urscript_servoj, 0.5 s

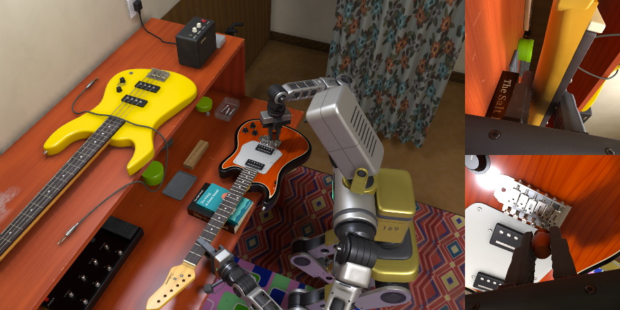R joints 23 88 -10 123 -82 99 -77, 322 -367 103, 2 6 -100, -93 -37 -4, 17. L joints 18 51 -34 114 -136 6 94, 518 145 85, 78 -63 -1, -3 -5 100, 22. Torso joints 222. Base. Camera 263 916 1368, 12 -67 -73, -99 -15 -3
servoj([0.3960, 1.5365, -0.1751, 2.1413, -1.4375, 1.7252, -1.3493]) # right
rq_move(215) # right
servoj([0.3063, 0.8916, -0.5930, 1.9866, -2.3710, 0.1071, 1.6480]) # left
rq_move(204) # left
set_torso([0.222])
set_base([0.000, 0.000, 0.0000])

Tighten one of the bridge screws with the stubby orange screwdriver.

servoj([0.4043, 1.5453, -0.1945, 2.1404, -1.4403, 1.7126, -0.1349]) # right
rq_move(254) # right
servoj([0.3032, 0.8925, -0.5989, 1.9792, -2.3693, 0.0936, 1.6472]) # left
rq_move(255) # left
set_base([0.000, 0.000, 0.0002])
